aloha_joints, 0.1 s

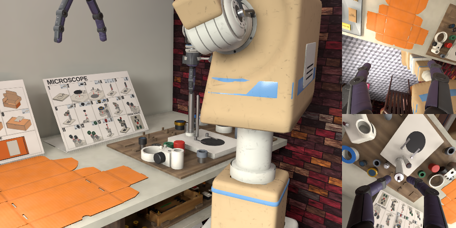R joints 129 45 -130 117 -69 18 47, 351 -331 224, 0 0 -100, -33 95 0, 34, tips 0 -26 146, 0 25 147. L joints 159 24 -136 98 -78 57 -126, 350 289 439, 0 0 -100, 0 -100 0, 126, tips 0 75 146, 0 -74 147. Torso joints 532. Base. Camera -214 899 452, 46 -86 -24, -88 -48 1
[2.775, 0.423, -2.365, 1.704, -1.365, 0.995, -2.204, 1.00, 0.000, 0.075, 0.146, 0.000, -0.074, 0.147, 2.253, 0.789, -2.263, 2.048, -1.197, 0.315, 0.827, 0.27, 0.000, -0.026, 0.146, 0.000, 0.025, 0.147, 0.532, 0.000, 0.000, 0.000]

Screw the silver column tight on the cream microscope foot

[2.775, 0.423, -2.366, 1.704, -1.365, 0.995, -2.204, 1.00, 0.000, 0.075, 0.146, 0.000, -0.074, 0.147, 2.261, 0.782, -2.277, 2.056, -1.186, 0.309, 0.330, 0.27, 0.000, -0.026, 0.145, 0.000, 0.025, 0.147, 0.532, 0.000, 0.000, 0.000]
